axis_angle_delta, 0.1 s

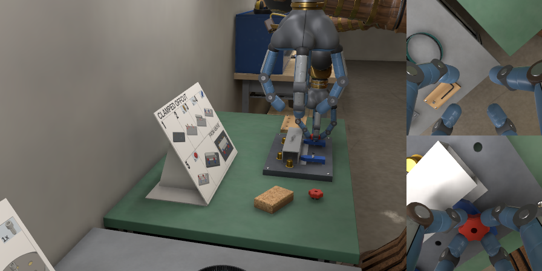R 417 -35 884, 0 0 -100, -100 -8 0, 31, tips 0 -26 179, 25 0 178, 2 25 179, -25 0 179. L 439 679 1184, 0 0 -100, 0 -100 0, 60, tips 0 40 179, 40 0 179, 0 -40 179, -39 0 179. Base. Camera 396 1501 1397, 27 -91 -33, -96 -28 -1

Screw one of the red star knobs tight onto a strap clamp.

right position: 0.0 -0.1 0.0; rotation: 0.00 0.01 -1.00 16.3; gripper: 1.6; thumb: 0.0 3.0 -1.9; index: -4.0 -0.1 -2.8; middle: -0.2 -4.4 -3.2; ring: 4.2 0.0 -3.0
left position: 0.0 0.0 0.0; gripper: 6.0; thumb: 0.0 0.0 0.0; index: 0.0 0.0 0.0; middle: 0.0 0.0 0.0; ring: -0.1 0.0 0.0
base: 0.0 0.0 0.0
